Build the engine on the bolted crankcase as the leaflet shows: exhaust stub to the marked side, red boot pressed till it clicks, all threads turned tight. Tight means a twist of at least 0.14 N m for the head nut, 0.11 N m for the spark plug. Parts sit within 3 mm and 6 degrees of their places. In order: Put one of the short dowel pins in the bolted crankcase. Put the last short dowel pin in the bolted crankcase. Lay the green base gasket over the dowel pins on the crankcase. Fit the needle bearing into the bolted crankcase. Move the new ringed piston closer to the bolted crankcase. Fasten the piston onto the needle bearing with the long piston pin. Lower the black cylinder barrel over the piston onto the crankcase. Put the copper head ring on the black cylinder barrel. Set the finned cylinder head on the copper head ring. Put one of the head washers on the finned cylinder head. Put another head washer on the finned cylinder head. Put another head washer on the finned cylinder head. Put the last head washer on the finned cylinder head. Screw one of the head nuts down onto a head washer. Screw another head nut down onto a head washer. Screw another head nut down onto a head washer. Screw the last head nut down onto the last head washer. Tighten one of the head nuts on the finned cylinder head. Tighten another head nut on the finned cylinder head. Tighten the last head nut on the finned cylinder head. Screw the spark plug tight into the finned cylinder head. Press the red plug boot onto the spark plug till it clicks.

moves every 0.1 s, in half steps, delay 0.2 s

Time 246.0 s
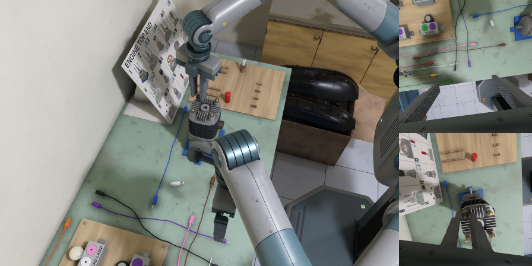C555 R499726444500600500591500458020e574640481 L516712341500600500528500596128e555669269

R503498503499346501500
R504498501500344500500
R504498501500342500500
R504498501500342500500
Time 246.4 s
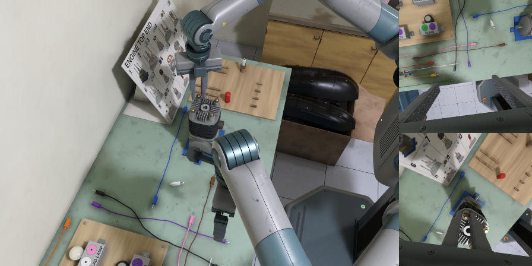C555 R499726444500600500592500538020e572646487 L516712341500600500528500596128e555669269

R503498503500342500500e489534514
R503498503500346500500
R501498501499348501500
R503498500500348500500
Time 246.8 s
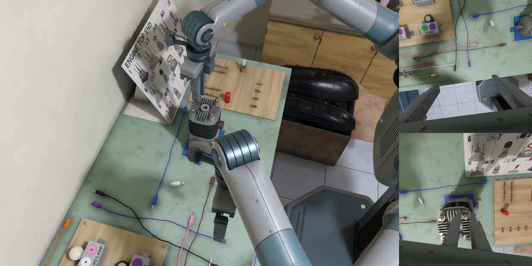C555 R499726444500600500527500596020e571651490 L516712341500600500528500596128e555669269

R503500500500350500500
R504500501500350500500
R504498501500350500500e492528506
R503498503500350500500
